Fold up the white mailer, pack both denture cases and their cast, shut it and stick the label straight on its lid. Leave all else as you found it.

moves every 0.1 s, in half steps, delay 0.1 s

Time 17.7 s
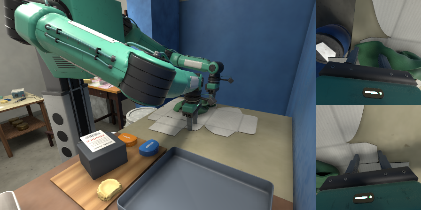C522 R538598427506599509446510416051e493520342 L579597495493599491448488415050e514532562

R499488506 L499488494
R502476504 L495476493
R501466506 L491466489498502500500
R503460510 L490460485
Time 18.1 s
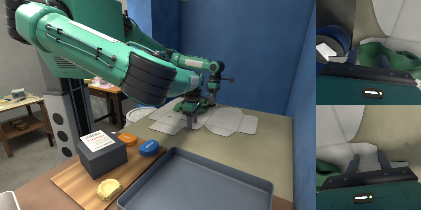C522 R538595427506599509446511417051e494518341 L579594495493599491447489416051e514531563

R505466511 L490466485
R498484498507500495500 L500486500492500503500
R488508483511500493500 L508510515487500507500
R486530478513500493500 L508528519489500507500
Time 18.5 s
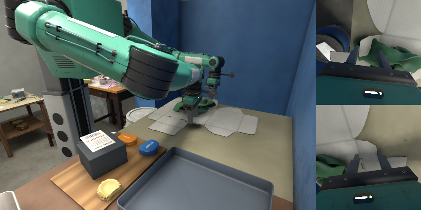C522 R538591428508599512446514417050e492518338 L579590494492599487447485416050e514530564

R491538487511500493500 L503536508491500505500
R500528502 L496526496
R507508513502500498500 L491508487496500502500
R505488513511500493500 L491488489489500507500
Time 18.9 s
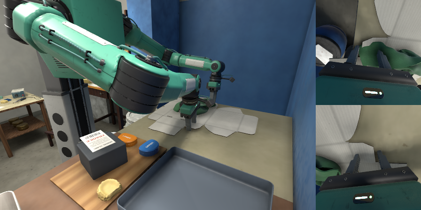C522 R537597426511598517447521418051e490521336 L579596495489598482448479417050e513533563

R501476506524500486500 L493474493478500514500
R502462504528500481500 L493464489472500517500
R505458509528500481500 L490460485472500517500
R508462517526500485500 L486464480474500515500
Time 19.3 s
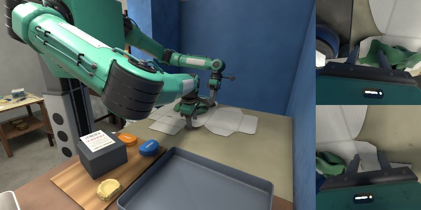C522 R538592428521592532450538422050e484523328 L578591494479592467451461422050e513532564

R512470521522500486500 L484470478479500512500
R515474528515500492500 L481472472487500509500
R519474534509500495500 L475474465493500505500
R524476541504500496500 L472476457496500504500
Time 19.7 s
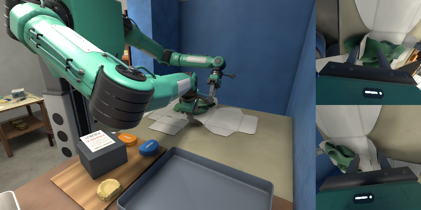C522 R542586433528585544454552428050e483524329 L575585489472585456455448428050e512533563

R527482545504500496500 L469482451496500504500
R527494547506500497500 L467494450494500503500e503508488
R525508545509500495500 L469508452492500503500
R522522539511500491500 L472520459487500507500
